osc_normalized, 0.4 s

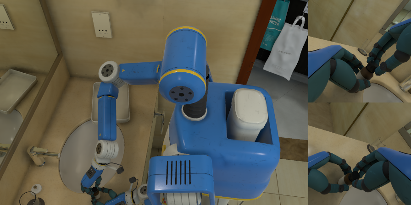R 424 106 91, 0 0 -100, 70 71 0, 14, tips 11 33 124, 25 64 127, 7 60 126. L 419 116 48, 89 -40 -21, -41 -91 0, 24, tips 15 -24 125, 21 -63 125, 4 -63 125. Base. Camera 106 561 1274, 8 -63 -78, -99 -12 0

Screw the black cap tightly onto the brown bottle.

[0.000, 0.000, 0.000, 0.000, 0.000, 0.000, 1.00, 0.000, 0.000, 0.000, 0.000, 0.000, 0.000, 0.000, 0.000, 0.000, 0.000, 0.000, 0.000, 0.000, 0.000, 0.000, 0.80, 0.000, 0.000, 0.000, 0.000, 0.000, 0.000, 0.000, 0.000, 0.000, 0.000, 0.000, 0.000]
